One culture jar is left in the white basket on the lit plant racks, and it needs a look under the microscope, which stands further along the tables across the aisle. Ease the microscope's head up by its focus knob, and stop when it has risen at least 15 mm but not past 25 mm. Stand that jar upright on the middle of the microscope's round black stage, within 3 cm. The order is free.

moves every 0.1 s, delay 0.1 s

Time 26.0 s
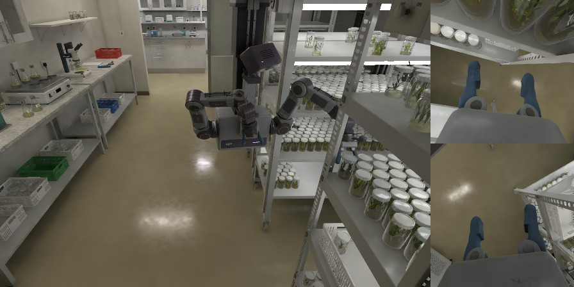C531 R548658504522596515596481478072e480608519 L652669475502585447400500496072e612602548

R500529500e500529500 L500529500e500529500
R500529500e500529500 L500529500e500529500
R500529500e500529500 L500529500e500529500
R500529500e500529500 L500529500e500529500
R500528500e500529500 L500528501e500529500
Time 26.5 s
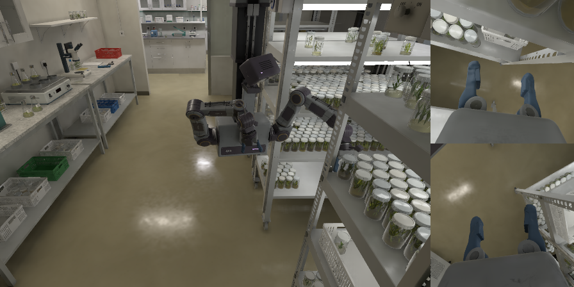C531 R548669504522596515596481478072e480620519 L652680475502585447400500496072e612614548

R500528500e500529500 L500529500e500529500
R500528500e500529500 L500529500e500529500
R500529500e500529500 L500529500e500529500
R500529500e500529500 L500529500e500529500
R500529500e500529501 L500528500e500529500
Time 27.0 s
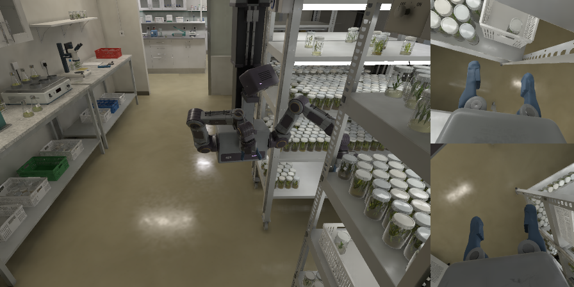C531 R548681504523596515596481478072e480631519 L652691475502585447400500496072e612625548

R500528500e500528501 L500528500e500529501
R500526500e501527502 L500525500e499528501
R500522500e502525504 L500522500e499527502
R500517500e501520503 L500517500e499522502
R500512500e501514502 L500512500e500515501
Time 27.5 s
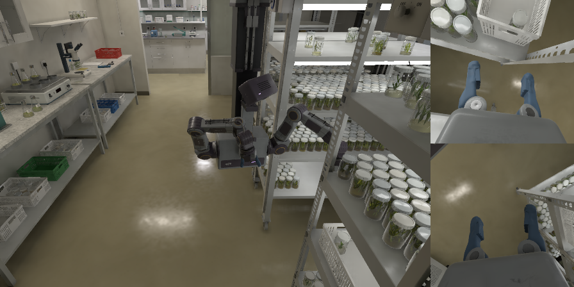C531 R548691504522596515596481478072e480642519 L652702475502585447400500496072e612637549

R500507500 L500507500
hold
hold
hold
hold
L499502496499500500500
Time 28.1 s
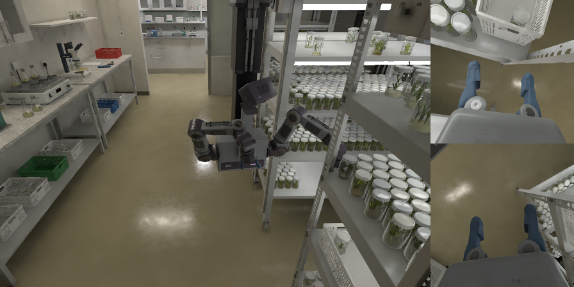C531 R548693504522596515596481478072e480646520 L652704475502585447400500496072e612640549

L499504491498500500500e499503491
L498507482497500500500e499506483
L496510473495500500500
L495513465494501500500
L494515459493501500500
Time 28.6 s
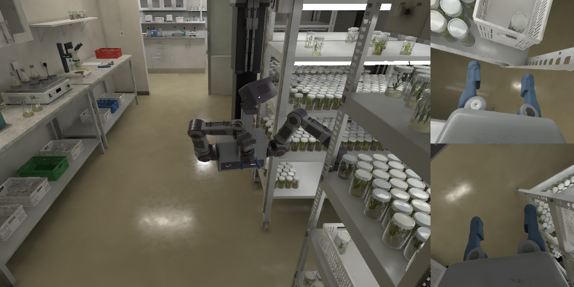C531 R548693504522596515596481478072e480646520 L652706469502583444400500496072e612642545

L494517455493501500500
L493518454493501500500
L493519453493501500500
L493520455494501500500
L494519458
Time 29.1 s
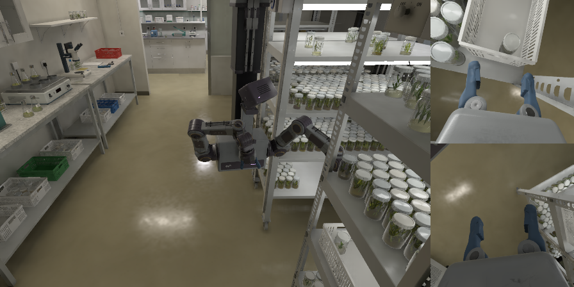C531 R548693504522596515596481478072e480646520 L649713452501578437400500498072e615648534

L494518463497501500500
L496514472
L497510480
L498506489
hold
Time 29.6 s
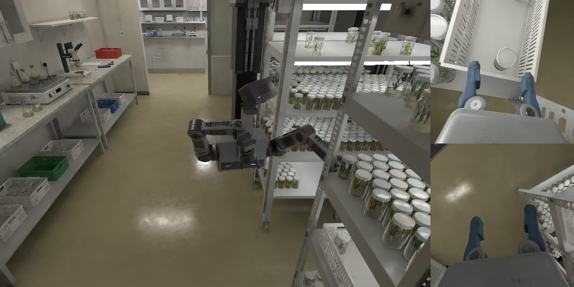C531 R548693504522596515596481478072e480646520 L647719439500576435400499499072e618656525

hold
L500501499
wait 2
L499503496500501499500
L498507492501502499500
L497513485503503499500
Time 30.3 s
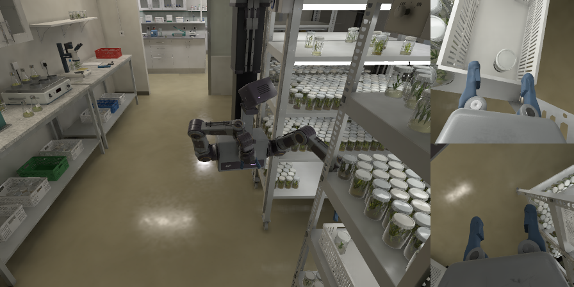C531 R548693504522596515596481478072e480646520 L647719438500576435400500499072e618657524

L496518480505504500500
L495522478507504500500
L494525479507505499500
L495525483507505499500
L495524486507506499500
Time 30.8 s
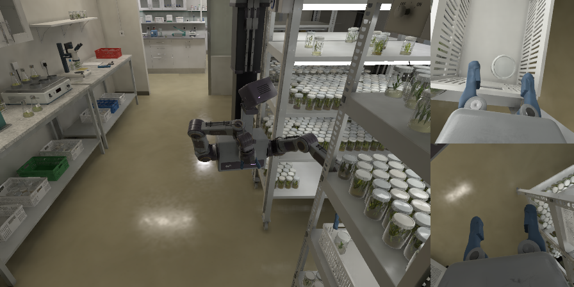C531 R548693504522596515596481478072e480646520 L646726431498580440400500504072e620666517

L496522490506506500500
L496520492505505500500
L497517494504504500500
L498512496
L499507497502502500500
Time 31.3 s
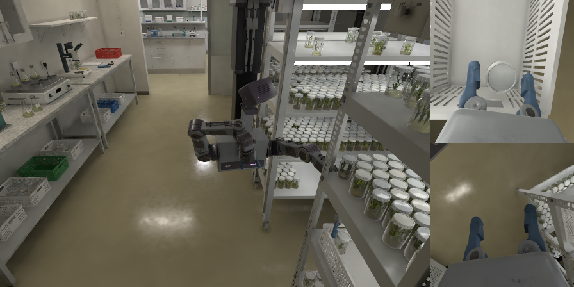C531 R548693504522596515596481478072e480646520 L644735427494585447401500511072e623677512

hold
hold
L500501500500500500460
L500500500500500500460
L500500500500500500460
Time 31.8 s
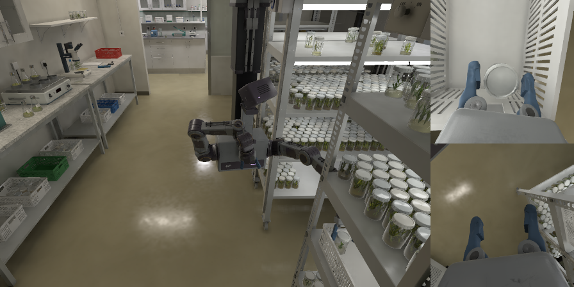C531 R548693504522596515596481478072e480646520 L644737426493586449401500513072e624680511

L500500500500500500460
L500500500500500500460
L500500500500500500490
L500500500500500500490
L500500500500500500490
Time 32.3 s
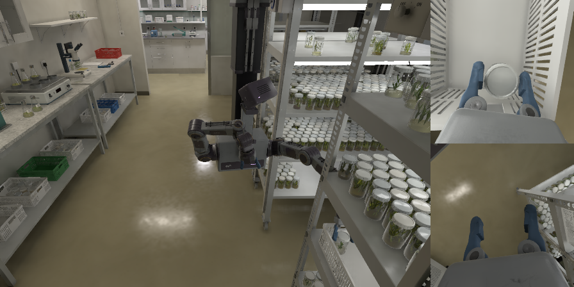C531 R548693504522596515596481478072e480646520 L644737426493586449401500513059e624680511

hold
hold
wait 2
R503504496500501499500 L500496500498500500500
R506510492499501498500 L500491500495499500500
R512519484498503495500 L501482501491499501500
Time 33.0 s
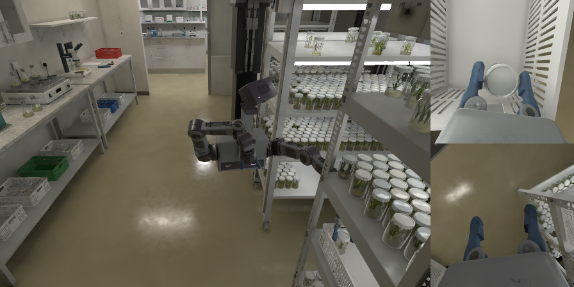C531 R548693503523596515596481478072e480646520 L644737426493586449401500513059e624680511

R518527477498504492500 L502473501488498501500
R525536471498506489500 L502465503485498502500
R530543468499508485500 L502459505482497502500
R533545470500510483500 L503455509480497502500
R533545474502512480500 L503453514478497502500
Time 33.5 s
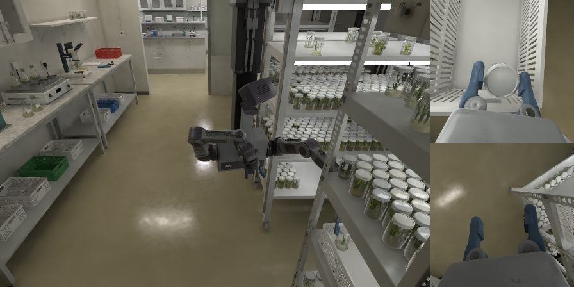C531 R556704495533594512592471474072e481653510 L644727427493576435401500511059e622669516

R532541480504513480500 L503452519478498502500
R530536485506513479500 L503454524479498502500
R527531489507513480500 L504458530483498502500
R524526492509514480500 L504465536488498501500
R520523494510514481500 L504475542496498501500
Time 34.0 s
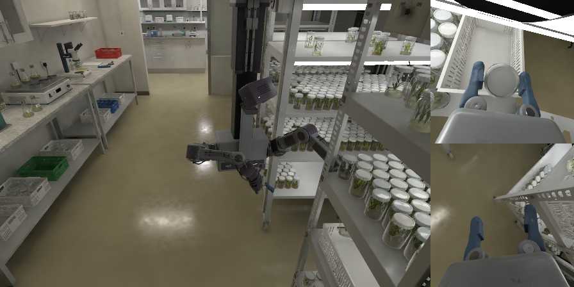C531 R568720487558581510576451458072e479668498 L645708434495554416400501507059e621654528

R518520496511514481500 L504485546503499500500
R515516497512514482500 L504496549511499500500
R513514497513514483500 L504505550517500499500
R511512498513515483500 L503512549522500499500
R509510498514515484500 L502517548524501499500
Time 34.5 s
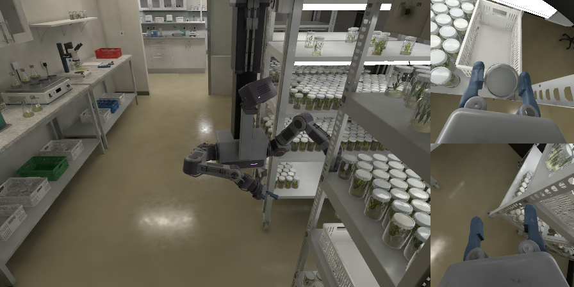C531 R575728485577563508553443437072e474683492 L647702452496557418400500505059e618645541

R507509498514514484500 L497520547525502499500
R505507497514514485500 L492521545524503498500e477495500
R503507496515514486500 L480524540521506498500e470497494
R501506495515515486500 L467526533517509498500e464499488
R499506495516515487500 L454529524512512499500e463501488
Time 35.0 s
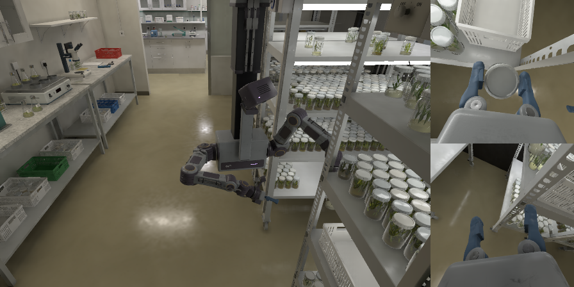C531 R578731484589545502528449419072e470696491 L645710470496579439400501508059e610642544

R498505495516515487500 L444530516508513499500e463502489
R496505494515514487500 L438529509505514499500
R495505493515515487500 L434526503503514500500e469502495
R493505492516515488500e488529508 L432522496502514500500e471503496
R492505492516515488500 L431518491501514500500e472504497
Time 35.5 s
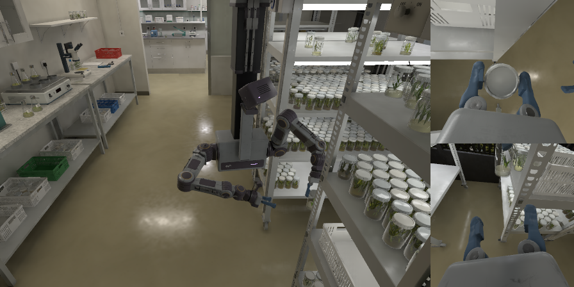C531 R578733482595529491502465406072e465707492 L624721476488585449403501524059e595642541

R491505492516515488500 L430516487501514500500e479503499
R490506491516515489500 L430514486501513500500e489501501
R489506492515514490500 L437512487501511500500e499500502
R490505492513512491500 L447509489500510500500e505499501
R492505494510510493500 L463505492e505500500
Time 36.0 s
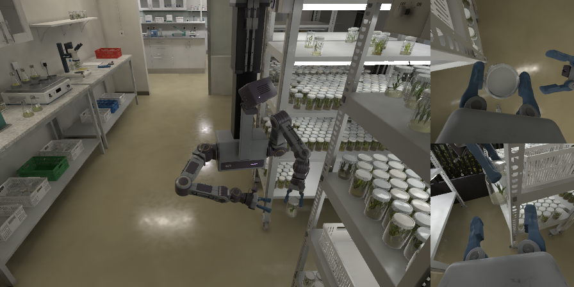C531 R574735479596518477479488403072e461717496 L597728472480586453409501541059e588643540

R495503496508507495500 L477502495500504501500
R497502497 L489500497500502501500
hold
hold
hold
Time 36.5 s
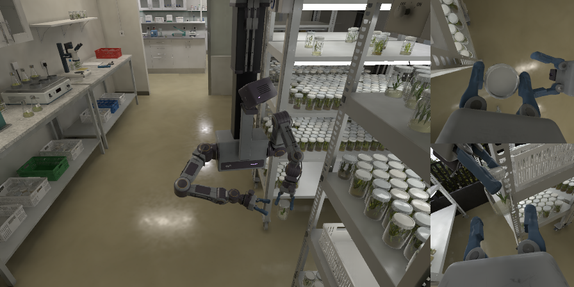C531 R572737477594514470470500405072e459720497 L587729470476586454411500547059e589643540

hold
R505500499
R512500496
R523500493
R532499490
R536499488
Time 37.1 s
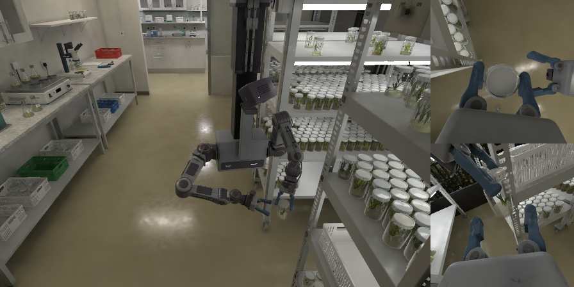C531 R575737476594514470469500405072e462721496 L587729470476586454412500547059e589643540

R536499488
R533500489
R528500491
R521500493
R514499495
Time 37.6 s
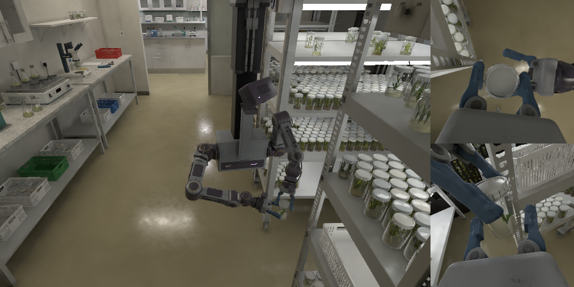C531 R588737472594514470470500405072e475721492 L587729470476586454412500547059e589643540

R508499497
hold
hold
R500500500500500499460
R500500500500500499460
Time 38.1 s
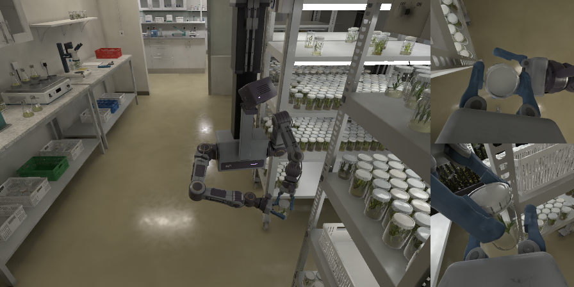C531 R592736470594514470469500405072e479721491 L587729470476586454412500547059e589643540

R500501500500500500460
R500500499500501500460
R500500499500501500460
R500499499500500500490
R500500499500500500490
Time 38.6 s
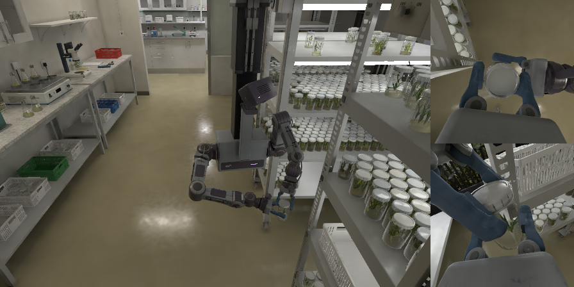C531 R592737471594514470469500405057e479721492 L587729469476585454412500547059e589643540

R500500499500500500490
hold
L500500501
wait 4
L500500501500500500513
hold
hold
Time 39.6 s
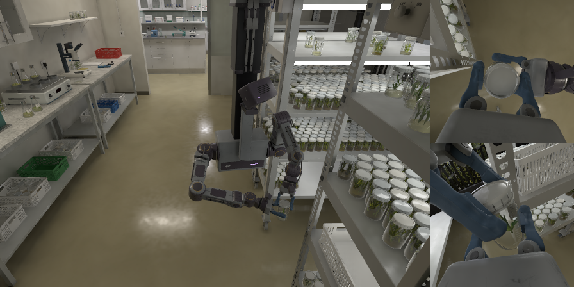C531 R592737471594514470470500405056e479721492 L587729469476585454412500547059e589643540

R500499499
hold
hold
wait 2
L500499500
L501497501
